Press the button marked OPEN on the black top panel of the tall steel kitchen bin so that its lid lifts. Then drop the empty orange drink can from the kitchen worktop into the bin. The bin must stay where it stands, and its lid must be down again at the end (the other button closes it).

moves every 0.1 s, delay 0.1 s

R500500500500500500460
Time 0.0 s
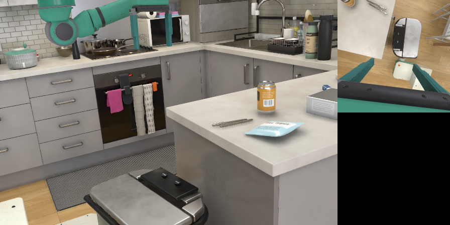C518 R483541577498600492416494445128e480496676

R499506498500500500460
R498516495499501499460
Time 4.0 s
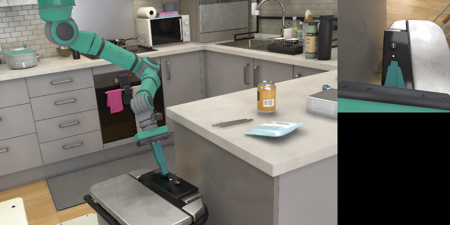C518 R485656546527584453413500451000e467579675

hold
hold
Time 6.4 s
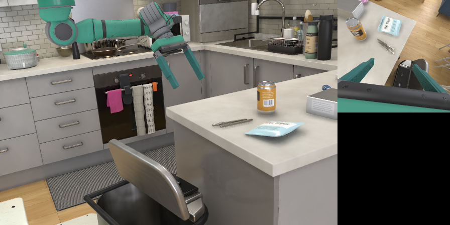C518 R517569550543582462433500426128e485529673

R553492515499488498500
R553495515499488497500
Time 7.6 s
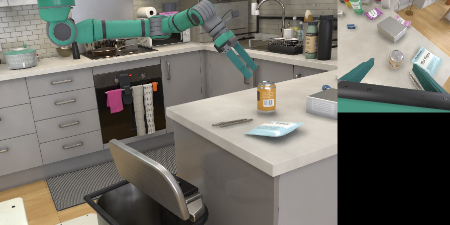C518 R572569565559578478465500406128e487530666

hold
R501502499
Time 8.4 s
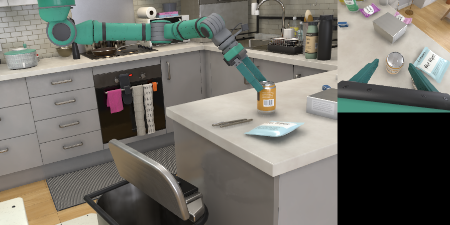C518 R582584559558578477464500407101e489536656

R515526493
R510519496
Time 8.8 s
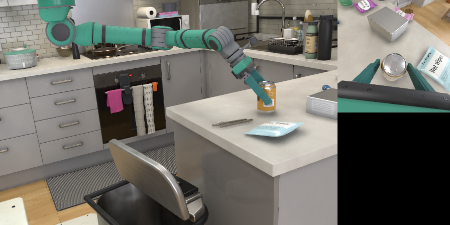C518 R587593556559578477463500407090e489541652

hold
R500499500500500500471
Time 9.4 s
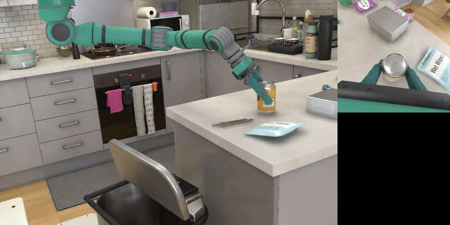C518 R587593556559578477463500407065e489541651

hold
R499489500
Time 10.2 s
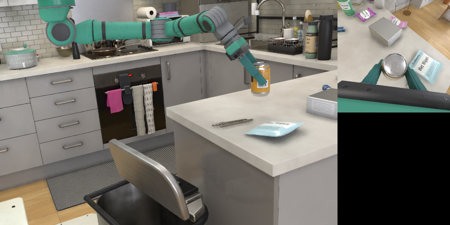C518 R579573554558578476462500408065e490532654

R451492483501505502500
R448503483501505502500
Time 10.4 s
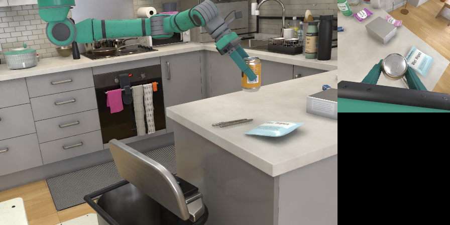C518 R567569550556579474458501409065e490528656

R448508482501506502500
R448510481501506502500
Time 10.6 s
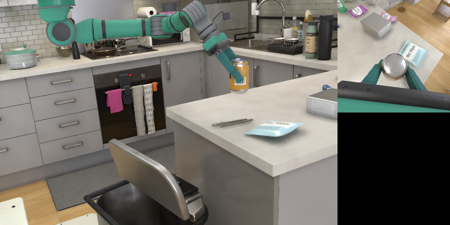C518 R555570546555579473454501411065e489529657

R448511482501506503500
R448511482501507503500e500503499
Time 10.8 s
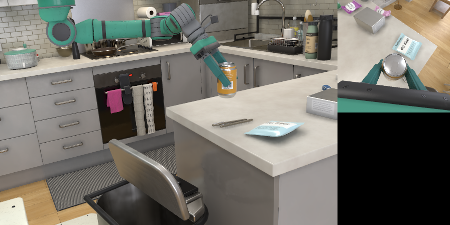C518 R544572543552580471450501413065e489531657

R448511482501507502500e500503497
R447510481500507502500e501504494
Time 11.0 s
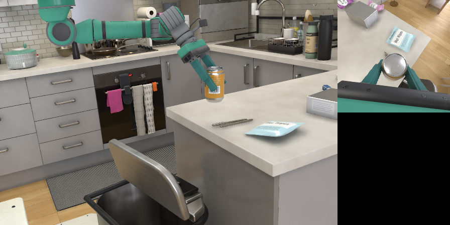C518 R535574540550581469447501415065e489531657

R447510481500507502500
R448510482501508502500
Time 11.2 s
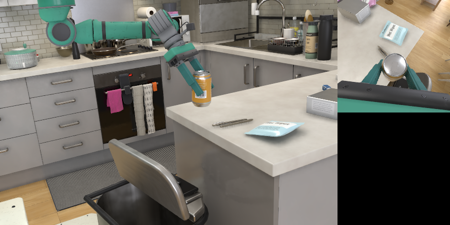C518 R521577535548581466442500419065e490532655

R448510482501508502500
R448509482501508502500
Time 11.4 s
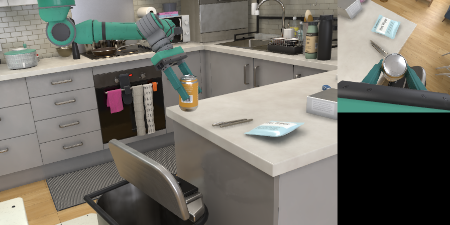C518 R509579532545582464437500422065e490534653

R448509482501509501500
R449509482501509501500
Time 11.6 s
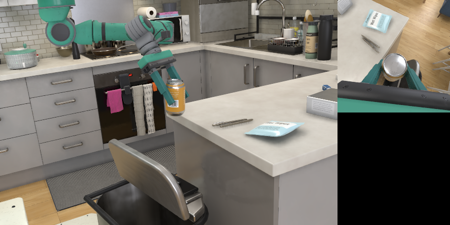C518 R498581528542582462432500427065e490535649

R449509482501509501500
R448510482501510501500
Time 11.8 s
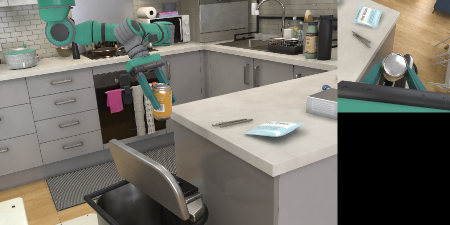C518 R487583525539583460427501432065e491536644

R448511483501510502500
R450514483501510502500
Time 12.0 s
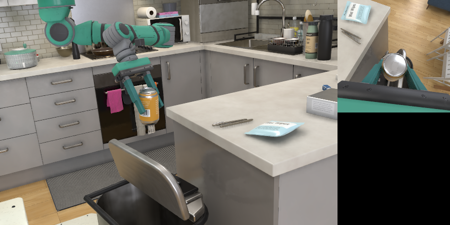C518 R475585521535583457422501437065e491537639

R451519483500510501500
R455526484500509500500
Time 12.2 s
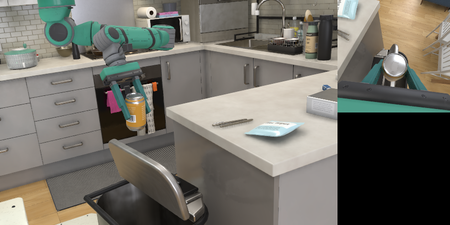C518 R467588518532584456419500442065e491538636

R460533487500508500500
R470538490500507501500
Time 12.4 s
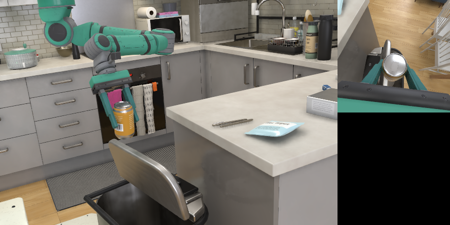C518 R455596515529584454414501448065e489544627

R480539494500505501500
R490533497
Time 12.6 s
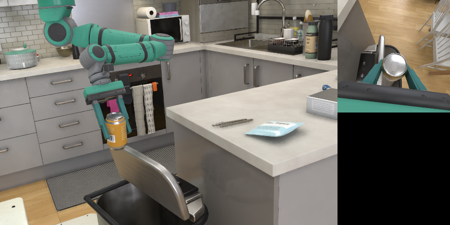C518 R451605513526584453412500452065e488550626

R496525499
R499513500
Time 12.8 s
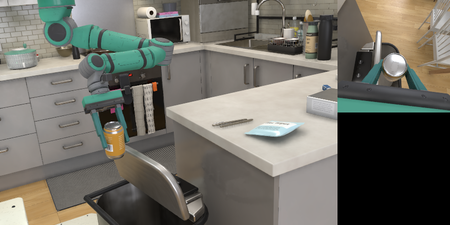C518 R449611513526584453412500452065e487553626

R500504500
hold
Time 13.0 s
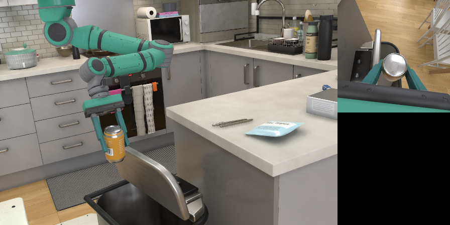C518 R449612513526584452412500452065e487554626

hold
R500499500500500500528
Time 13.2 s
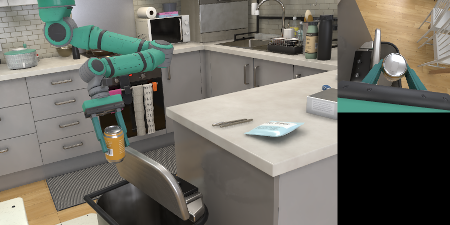C518 R449612513526584453412500452065e487554626

hold
hold
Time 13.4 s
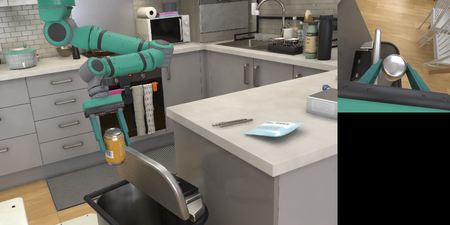C518 R449612513526584453412500452093e487554626

hold
R501499501
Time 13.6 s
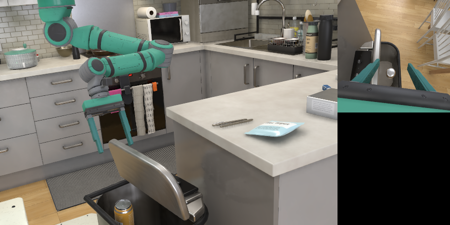C518 R449612513526584453412500452093e487554626

R507493503
R515487505500501500460
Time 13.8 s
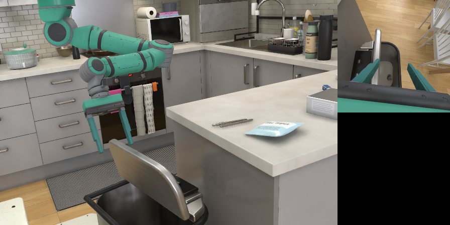C518 R450612513526584453412500452093e487554626

R527487510501502499460
R539491514502504497460
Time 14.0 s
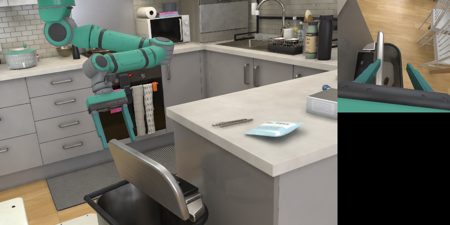C518 R456608515526584453412501453054e488550631

R546495517503508495460
R549498519504511493460
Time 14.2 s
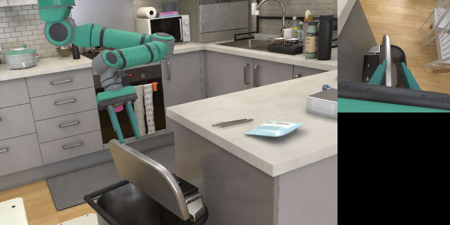C518 R463607518526584453410504457032e489547635

R550502519504513492484
R548507518505514491500
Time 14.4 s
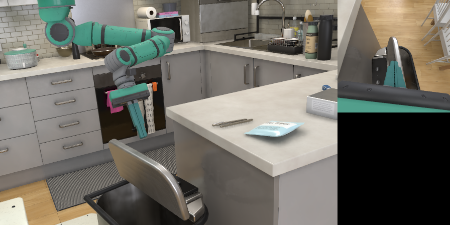C518 R477607522527584453406512468000e490540647

R544516516505514491500
R538525514505515491500
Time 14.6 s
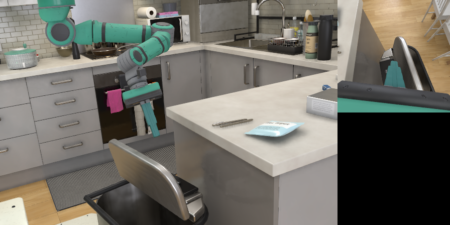C518 R487610526528584453404520479000e490536652

R530536512505515490500
R521544508505514490500e499507502
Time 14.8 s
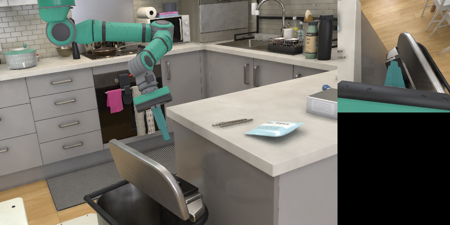C518 R493615528528584453404526488000e489536654

R511549504504513492500e502501490
R504551502504512493500e502506486
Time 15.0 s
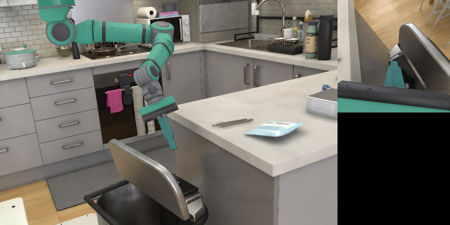C518 R497629529529583453406534501000e490537653

R501549501503508494500e501511484
R500545501502505496500e501512484
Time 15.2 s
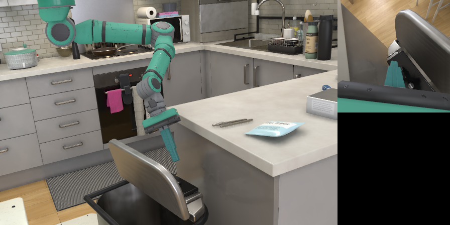C518 R497637529530583453408538508000e490538651

R500535500e499514489
R500525500
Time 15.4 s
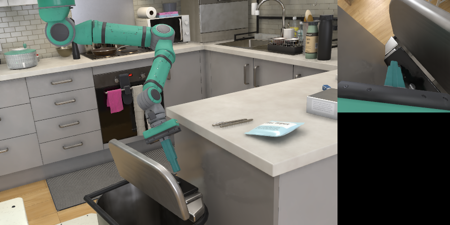C518 R497647529530583453409540511000e490540647

R499513500
hold
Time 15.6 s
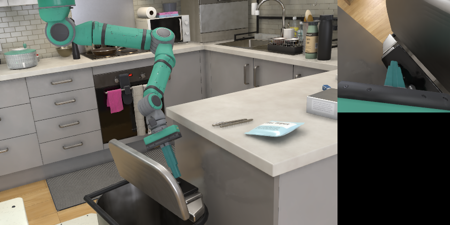C518 R497651529530583453409540511000e489545646

R500500501
R499500500
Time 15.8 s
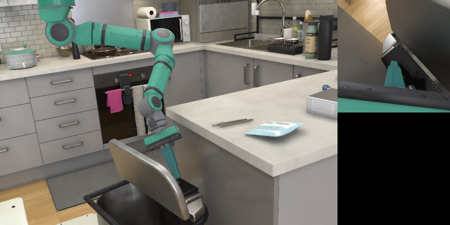C518 R497651530530583453409540511000e489545647

hold
R500499499
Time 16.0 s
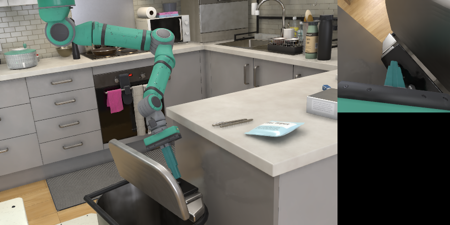C518 R497652529530583453409540511000e489545646

hold
hold
